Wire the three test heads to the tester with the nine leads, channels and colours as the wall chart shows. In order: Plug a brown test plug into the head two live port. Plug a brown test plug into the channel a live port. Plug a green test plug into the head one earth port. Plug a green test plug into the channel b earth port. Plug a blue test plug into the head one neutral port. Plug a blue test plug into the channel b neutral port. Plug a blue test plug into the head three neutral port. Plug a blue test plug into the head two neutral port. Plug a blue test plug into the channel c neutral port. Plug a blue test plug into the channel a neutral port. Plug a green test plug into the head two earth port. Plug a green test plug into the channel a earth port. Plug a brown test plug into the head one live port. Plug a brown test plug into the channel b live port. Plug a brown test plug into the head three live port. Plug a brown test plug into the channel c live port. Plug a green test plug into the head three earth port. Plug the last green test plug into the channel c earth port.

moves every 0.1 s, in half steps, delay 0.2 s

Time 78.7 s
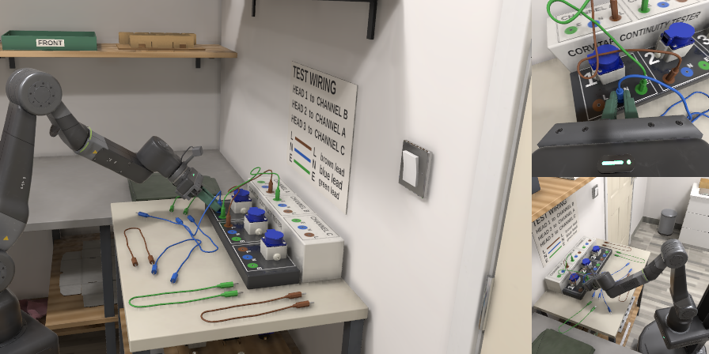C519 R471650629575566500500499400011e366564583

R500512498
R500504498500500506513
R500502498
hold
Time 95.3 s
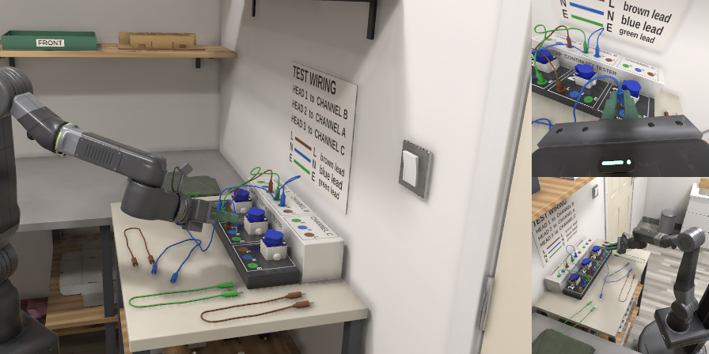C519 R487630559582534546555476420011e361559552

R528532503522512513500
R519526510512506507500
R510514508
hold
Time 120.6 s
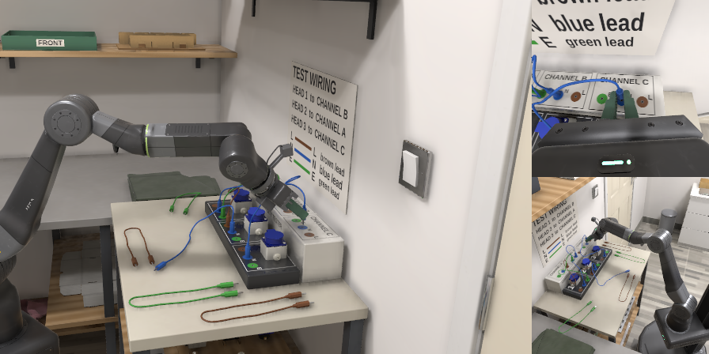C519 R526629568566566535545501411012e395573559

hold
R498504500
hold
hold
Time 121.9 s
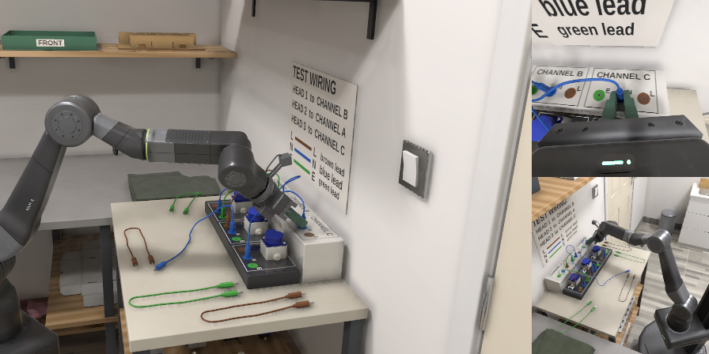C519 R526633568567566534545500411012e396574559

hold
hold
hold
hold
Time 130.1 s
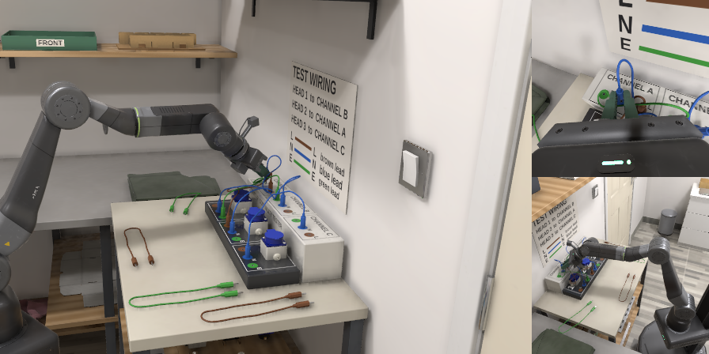C519 R503628639555564554570500429012e384570581

R498512500
hold
hold
R498520500499500502500
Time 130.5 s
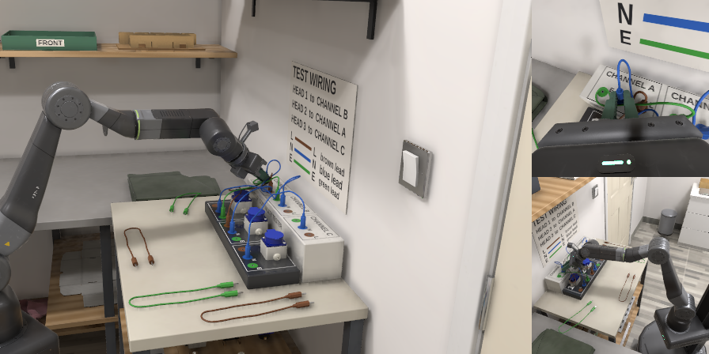C519 R503631639555564554570500429012e385570581

R498534500497500505500
R498532500
hold
hold
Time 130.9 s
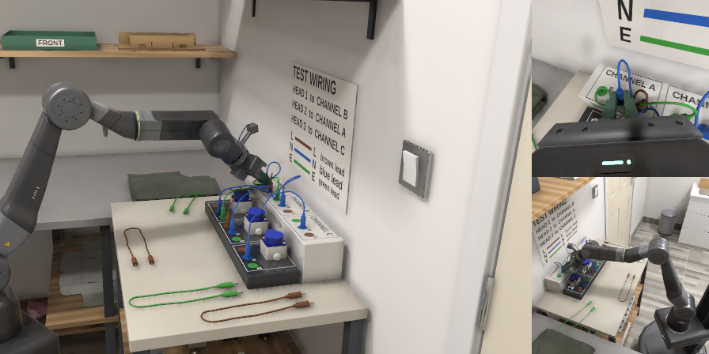C519 R503632639555564554570500429012e385571581

hold
R498518500
R498510500
R498504500497498505512
R498502500
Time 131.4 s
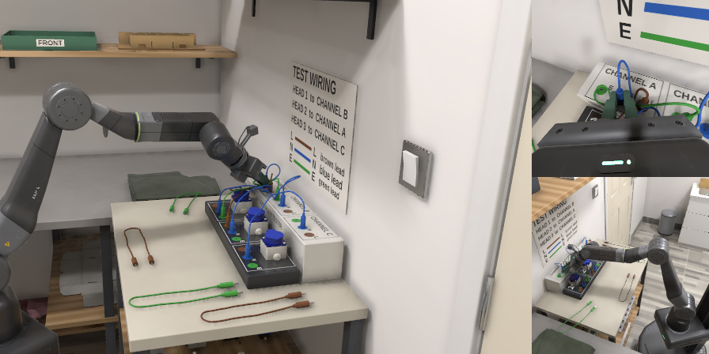C519 R503633639555564554570500429012e385571581

hold
hold
R498502500498500500500
hold
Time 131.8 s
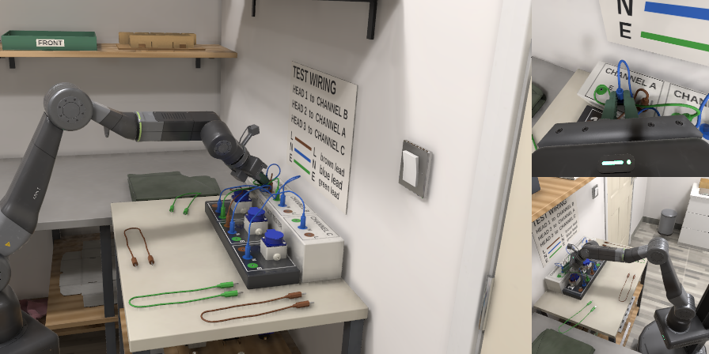C519 R503633639554565554571500429012e385571581

R496498499
R487486491
R476472479
R462450462498500499500
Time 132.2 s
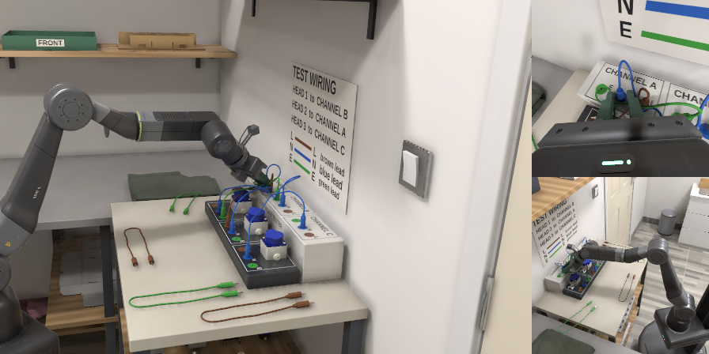C519 R503633639553566553571500429024e385571581

R448434451492498500503
R439420445484492500500
R431418449473486501500
R426424476464478505500
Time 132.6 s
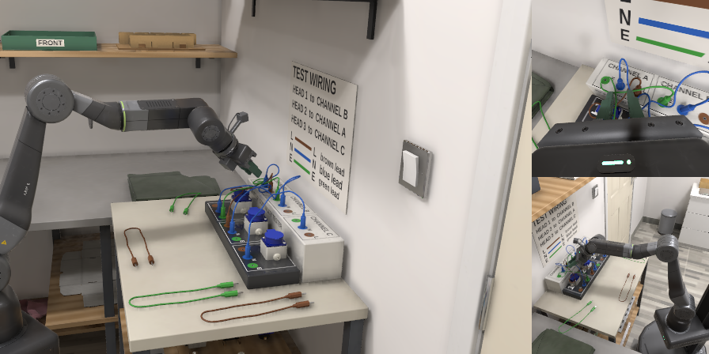C519 R494622630553568551572497430024e377566576

R420444510457472509500
R417492540451468517500
R415536555442466525500
R419562562436466531500
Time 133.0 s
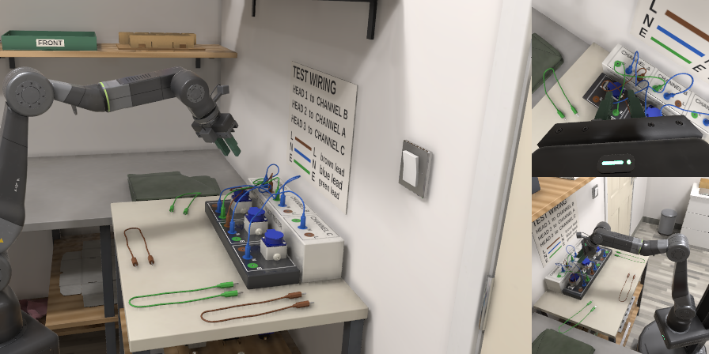C519 R478608628542582539583483447027e366562573

R421570561434468531500
R422572559433472529500
R424572557435476527500
R428572551438480524500
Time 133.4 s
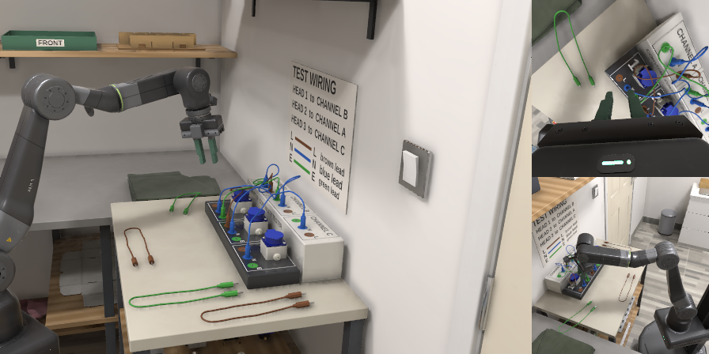C519 R461622640516599502596484477027e372567587

R437570543444484523500
R459566525457492519500
R483560504469498514500
R493542489484500508500
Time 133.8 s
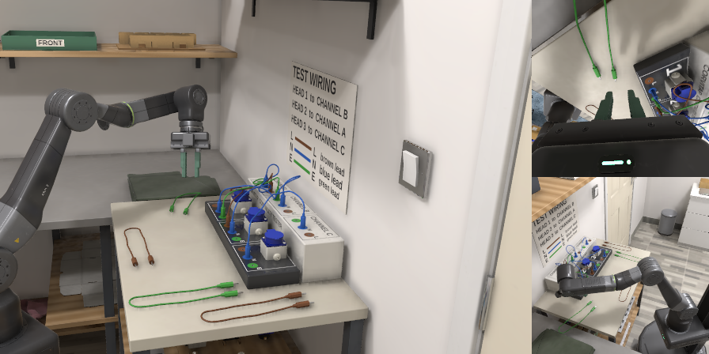C519 R447637651502592461600496495027e378579609

R496526484
R496512484500500500500
R498506490
R499502496
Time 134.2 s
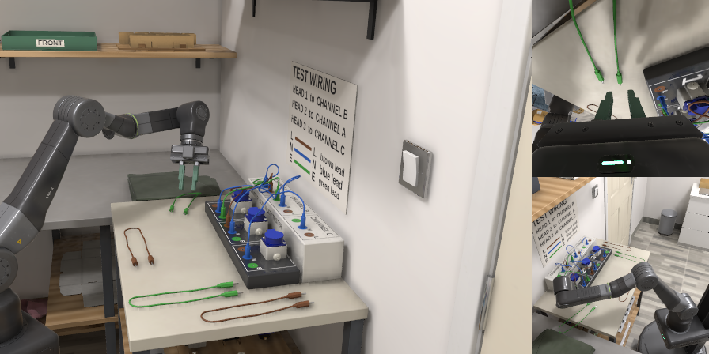C519 R446645649497587451600501496027e380584615

hold
hold
hold
R498520492504498499500
R498540486508498498500
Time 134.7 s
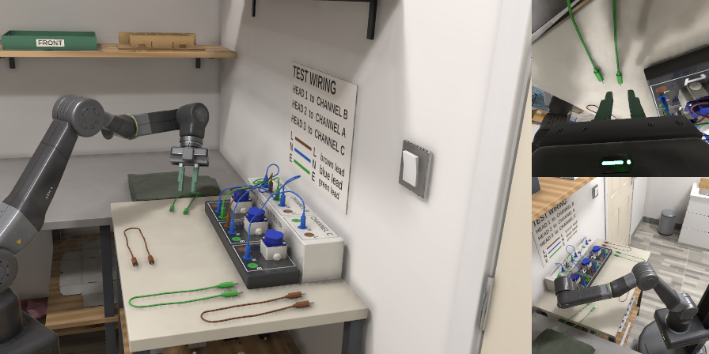C519 R445646648498587451600500496027e380584614

R498548486508498498500
R500546492506498500500
R499536496
R499524496502500500473
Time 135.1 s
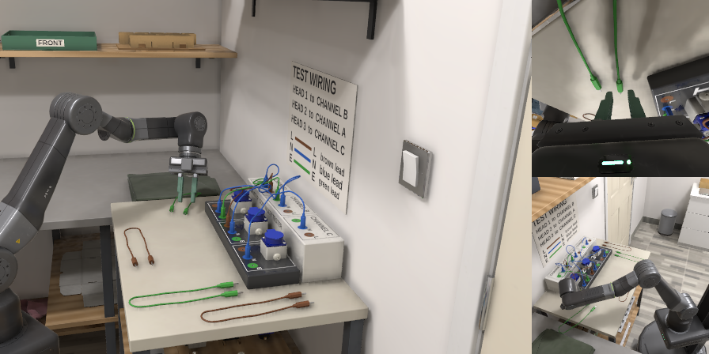C519 R445655646499589455600500497027e379582612

R497510497
R500502498
hold
hold
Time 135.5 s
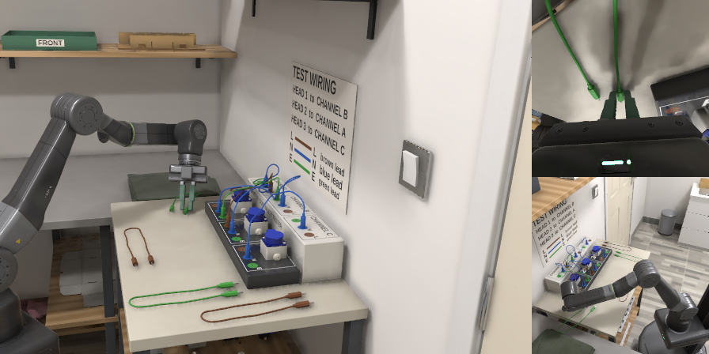C519 R445659645499590456600500497012e380582612

hold
R499478502
R497456505502500500500
R498438500518500498500
R502428485534500497500
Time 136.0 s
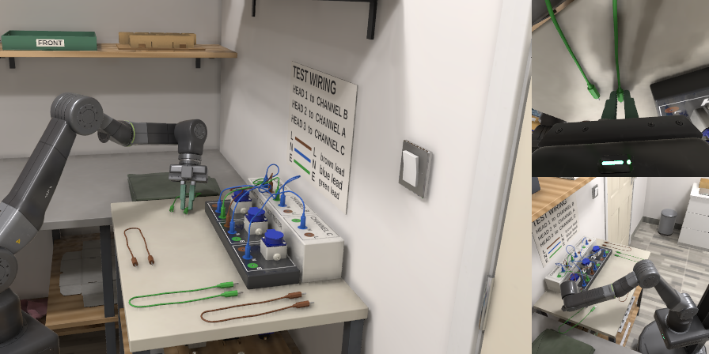C519 R446658646499590456600500497012e380582612

R509432446549504500500
R515448412559510504500
R520458392566516500500
R525462388570522492500
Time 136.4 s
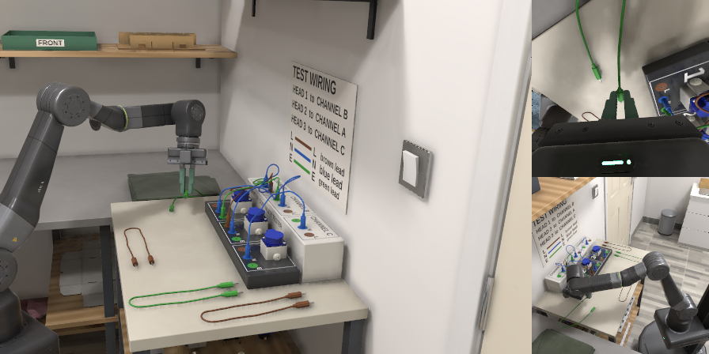C519 R446644641500597478600500496012e374572599

R533462393572530484500
R544462398570536476500
R554462404564540469500
R562460410560544466500
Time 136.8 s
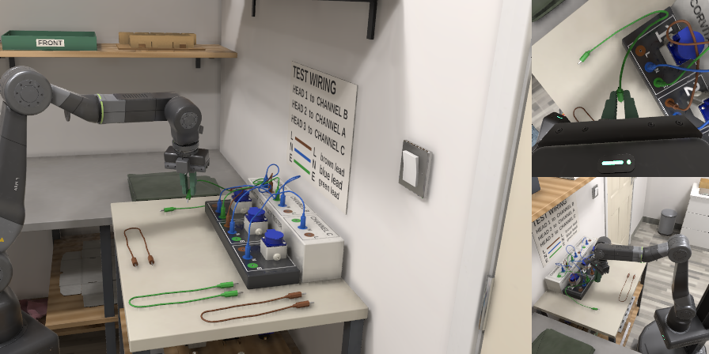C519 R452636618506595530598500480012e363560571

R565464415549546467500
R565470422540546469500
R557478434529540474500
R548490445520532481500
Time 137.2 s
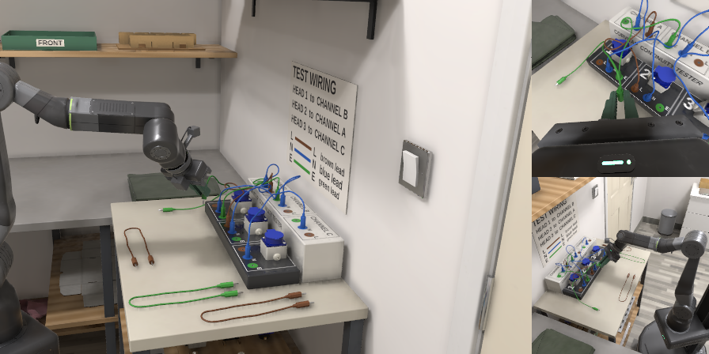C519 R466627598541569560585494448012e353557560

R538506455515526488500
R532520463513522495500
R527534475510518499500
R525544485506516500500
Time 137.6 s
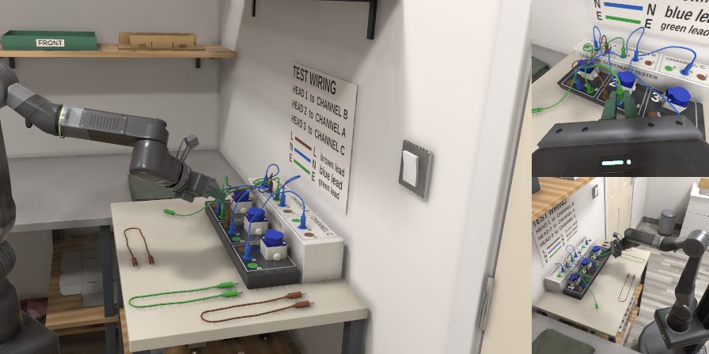C519 R477625584565550556568493427012e353557557

R527546501505510503500
R526542514505506503500
R518530514
R506516509
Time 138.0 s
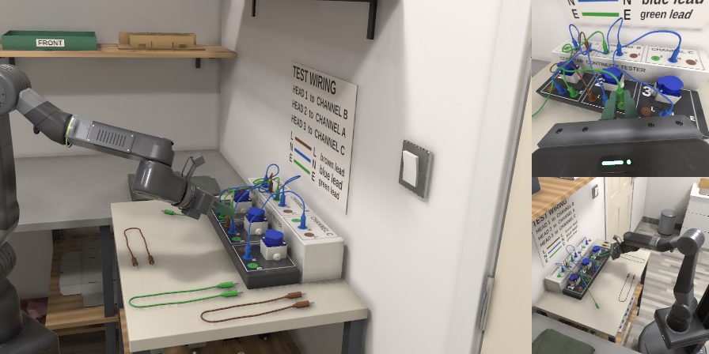C519 R483634581571547551559498419012e360559557

R500506502
hold
R498498500
hold
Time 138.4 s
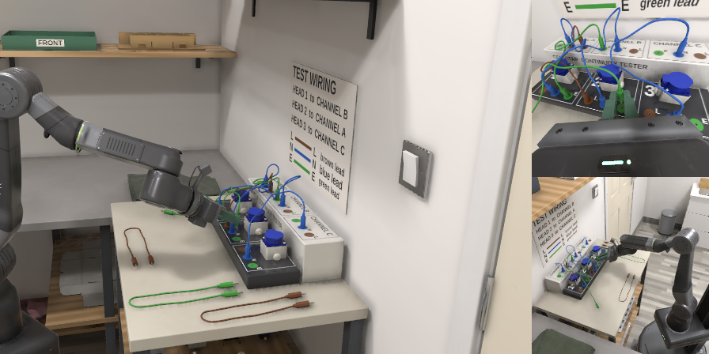C519 R486639583572547551558500419012e365560558

hold
hold
R499514502
R497528503500500498500
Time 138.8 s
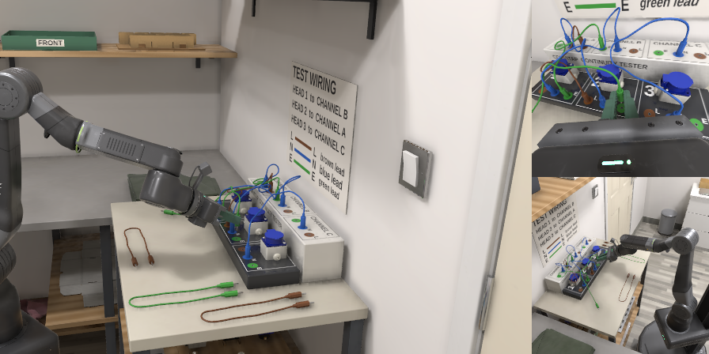C519 R486639583572547551558500419012e365560558

R499528502
R498518500
R498516500
R498516500
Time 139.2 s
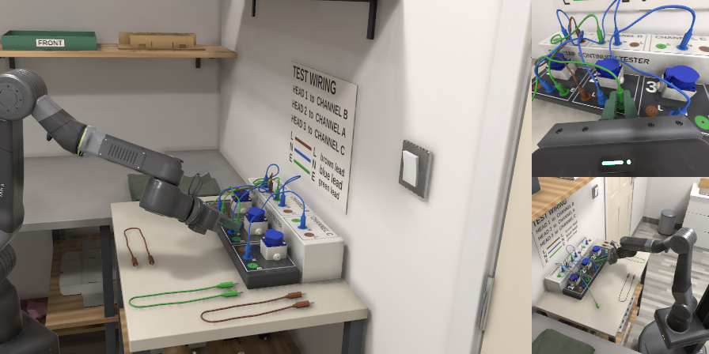C519 R486644583572547551558499419012e367561558

R499512502
hold
hold
hold
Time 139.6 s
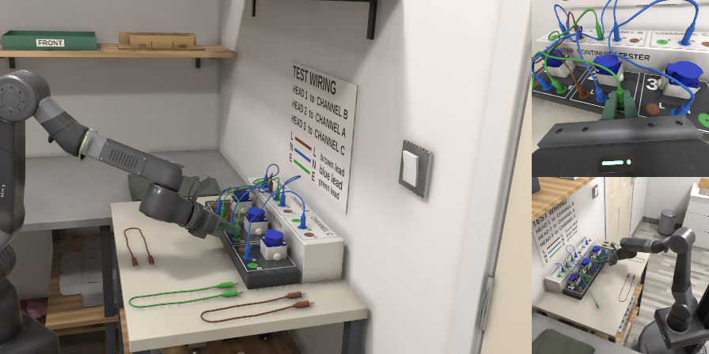C519 R486646583572546551558499419012e369561557

R499520502499500502500
R499534502
R499536502497500505500
R499528502
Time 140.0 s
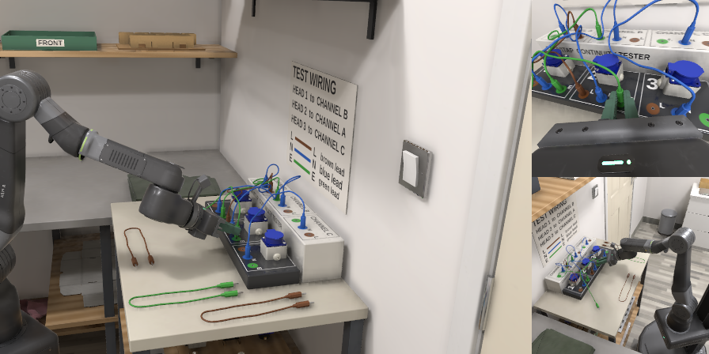C519 R486647583573545551558499418012e369561557

hold
hold
R499508502
R499502502497498505512
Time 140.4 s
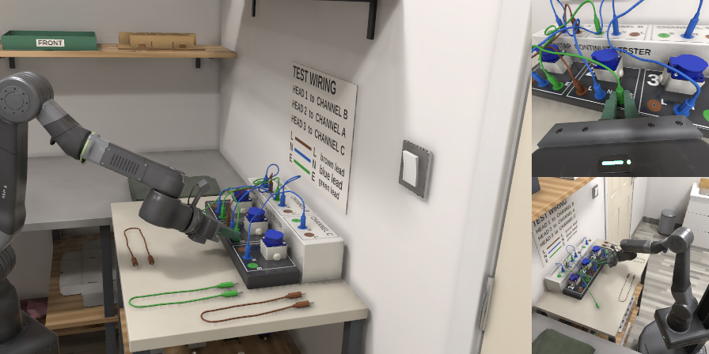C519 R486649583573546551558499418012e371562557

hold
R499502502499500502500
hold
R496496501
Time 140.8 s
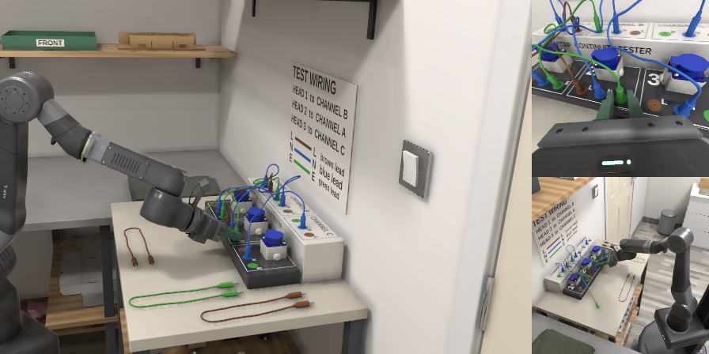C519 R486650583572548551558499419024e371562557

R486484493
R473470484
R461456475495496495503
R453448471487490489500
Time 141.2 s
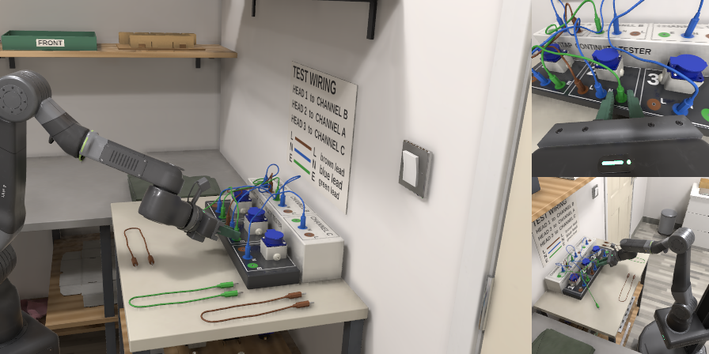C519 R484648582571548551558499419024e369561557

R453446471474478478500
R456446480459466467500
R460444496446454458500
R463442516438444452500
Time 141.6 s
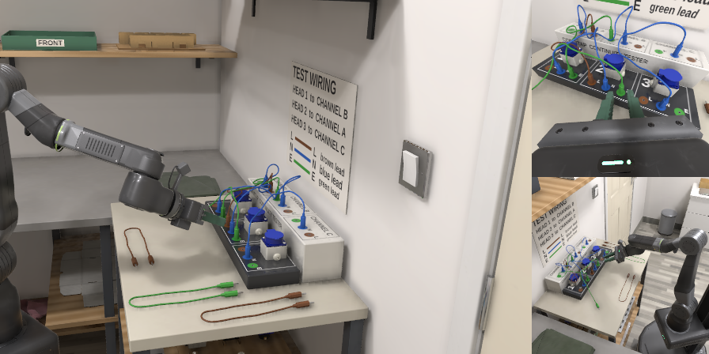C519 R475637576571547552566480428027e356558556

R468454535438434450500
R471470549438428452500
R473486556440424451500
R472494559442422451500
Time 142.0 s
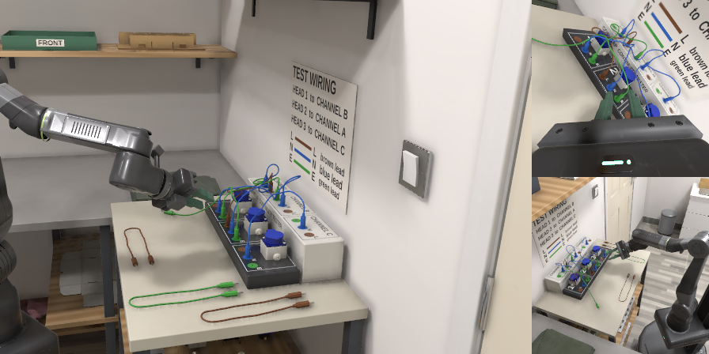C519 R467626580563548561571432481027e346557556

R473502556446420450500
R473504554450416451500
R474506554456414449500
R474508554461412450500
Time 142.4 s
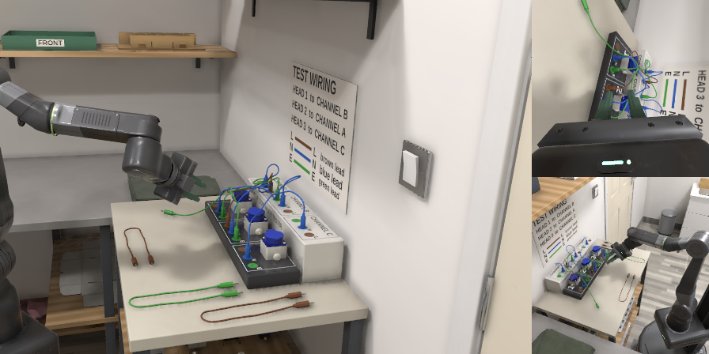C519 R461625593543557570531418547027e348557557

R474510552464410449500
R474512552469408450500
R472512552473406451500
R472512552478404454500
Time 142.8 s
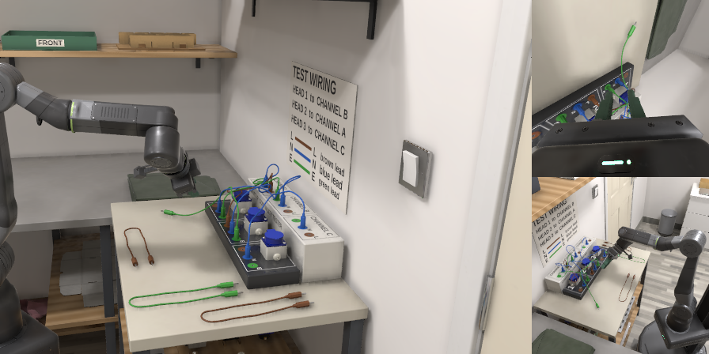C519 R456627604518566573461437567027e355558559

R472510552482402455500
R472512552485400458500
R470512553490400461500
R471514555495398464500
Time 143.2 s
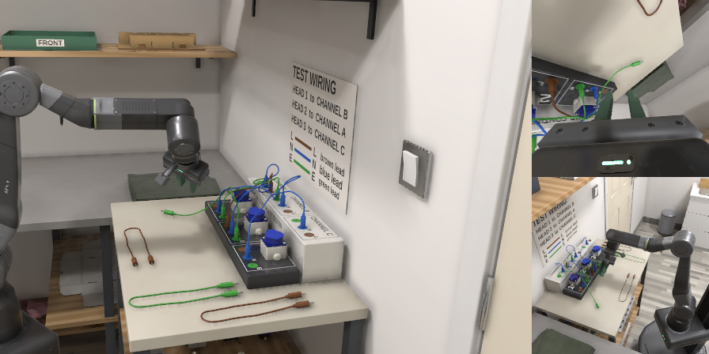C519 R450630616492576564408470524027e364560564

R468514560498396469500
R468516562501398473500
R469522557503406481500
R470530551503416489500
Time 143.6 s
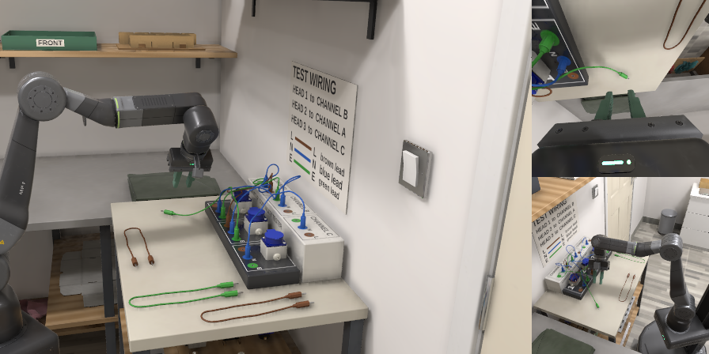C519 R444633628469583545413494451027e374564573

R477540533501434496500
R485544514500452500500
R487534505500474502500
R483520506
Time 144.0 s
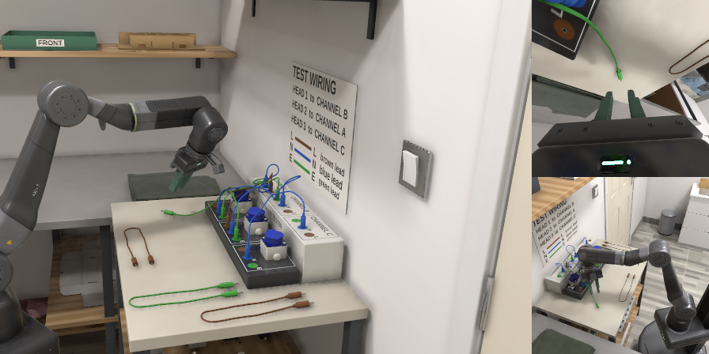C519 R439641638455586524454501411027e381570585

R485510506
R490506502
hold
hold
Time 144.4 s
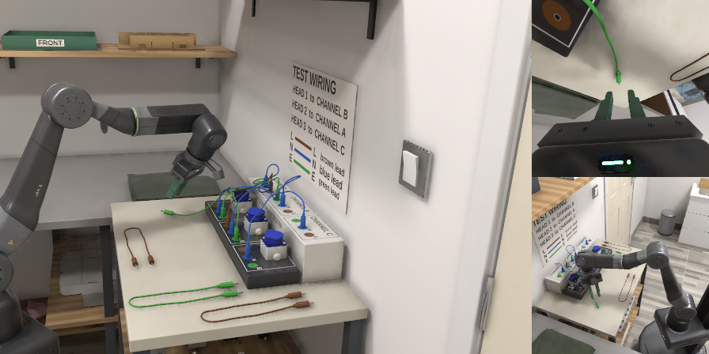C519 R436645639452585521461500408027e382571588

R498498500
hold
R498502500
R493520504500502498500
R485540508498502499500
R485548508498502499500
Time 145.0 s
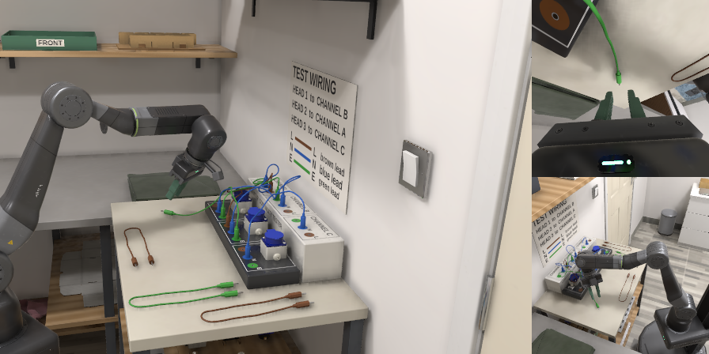C519 R436647639453586521460501408027e382571588

R489546505499502496500
R492536502
R496524501500502500473
R498512500
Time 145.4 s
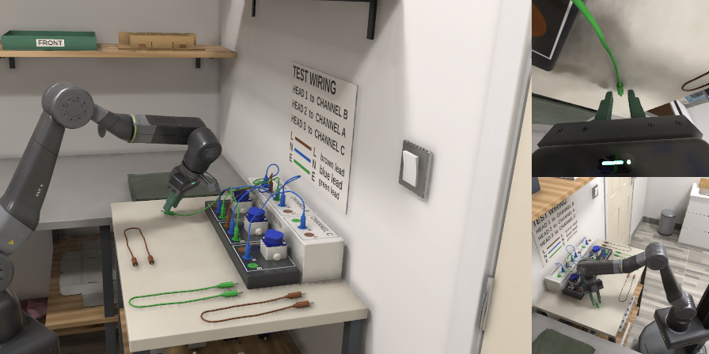C519 R434657641454587521459500409027e382572590

hold
hold
hold
hold
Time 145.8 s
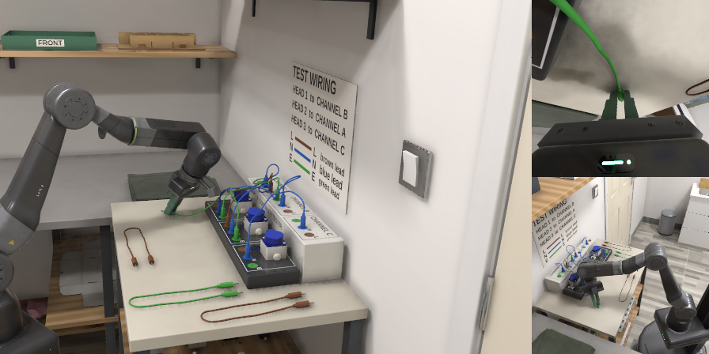C519 R433659641454586521458500409012e383573590

R501478498500498498500
R507454496500498494500
R514434497501500479500
R524422498501500463500
R542410504501500446500
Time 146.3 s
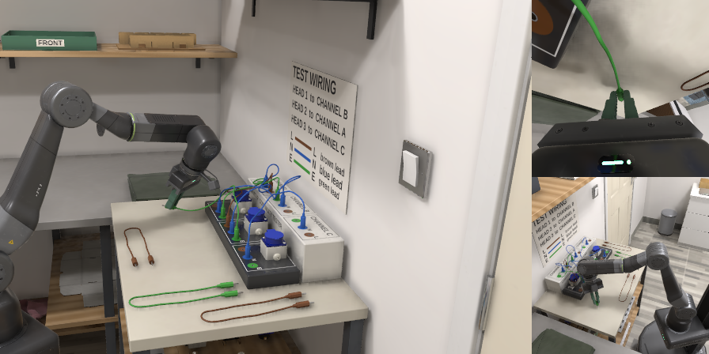C519 R435653641457588521459502409012e381571589

R562406507500500434500
R577408509495500425500
R584408514494498419500
R588410515492494420500
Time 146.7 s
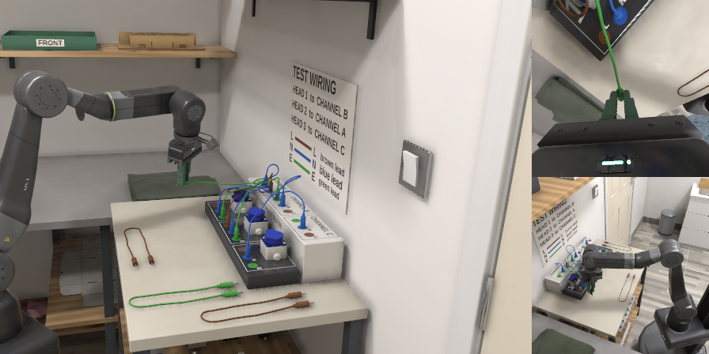C519 R446634641497598520463518409012e369565584

R592410514490492420500
R597414515488488420500
R599418516485486423500
R603442517481484433500
